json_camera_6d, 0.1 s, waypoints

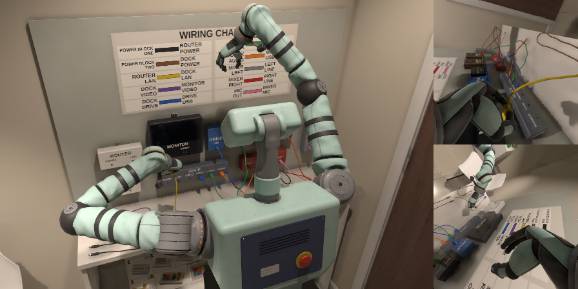R 50 -274 1126, 12 49 87, -98 19 4, 31, tips 13 17 105, 17 61 105, 4 61 105. L -179 108 1237, -35 40 85, -85 24 -46, 4, tips 16 -27 91, 15 -50 93, 6 -38 53. Base. Camera 921, 1 -88 -48
{"right": {"position": [0.050, -0.274, 1.126], "rotation": [0.143, 0.854, -0.500, -0.982, 0.185, 0.035], "gripper": 0.031, "thumb": [0.013, 0.017, 0.105], "index": [0.017, 0.061, 0.105], "middle": [0.004, 0.061, 0.105]}, "left": {"position": [-0.179, 0.108, 1.237], "rotation": [0.392, 0.882, -0.260, -0.853, 0.243, -0.463], "gripper": 0.004, "thumb": [0.016, -0.027, 0.091], "index": [0.015, -0.050, 0.093], "middle": [0.006, -0.038, 0.053]}, "base": [0.000, 0.000, 0.000]}

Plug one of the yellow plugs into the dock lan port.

{"right": {"position": [0.050, -0.274, 1.126], "rotation": [0.149, 0.851, -0.503, -0.982, 0.187, 0.026], "gripper": 0.031, "thumb": [0.013, 0.017, 0.104], "index": [0.018, 0.061, 0.106], "middle": [0.004, 0.061, 0.105]}, "left": {"position": [-0.161, 0.121, 1.269], "rotation": [0.388, 0.883, -0.265, -0.859, 0.242, -0.452], "gripper": 0.000, "thumb": [0.018, -0.048, 0.077], "index": [0.020, -0.029, 0.076], "middle": [0.006, -0.037, 0.053]}, "base": [0.000, 0.000, 0.000]}
